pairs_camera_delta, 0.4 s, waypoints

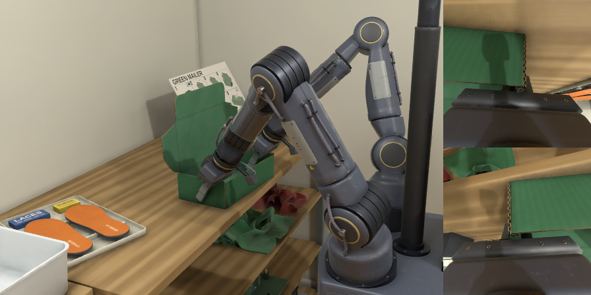R 95 57 1634, -43 73 54, -54 27 -80, 13. L -51 129 1421, -44 71 55, -55 28 -79, 12. Base. Camera 578, -4 -95 -30

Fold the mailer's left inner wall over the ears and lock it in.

R: position x=-1 y=+5 z=+5 rotation rx=+1.5 ry=+0.0 rz=+1.2 grip=-1 | L: position x=-2 y=+13 z=+5 rotation rx=+0.6 ry=-0.7 rz=+0.0 grip=-4 | base forward=+0 left=+0 turn_left=+0.0
